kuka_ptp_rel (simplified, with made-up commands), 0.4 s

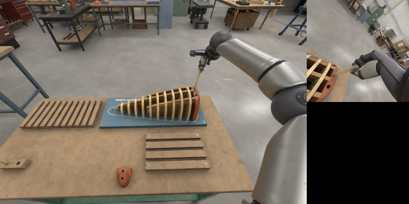R joints 122 36 54 59 -82 -57 38, 677 -264 311, 5 1 -100, 96 -27 5, 3, tips 13 31 104, 20 49 105, 6 43 105, -9 36 47. Torso joints 836. Base. Camera 132 -5 649, 69 -2 -72, -3 -100 0

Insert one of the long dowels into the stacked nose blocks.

PTP_REL {A1 -0.46, A2 0.37, A3 -0.70, A4 1.11, A5 -0.54, A6 1.22, A7 1.06}
GRIP(0.0)
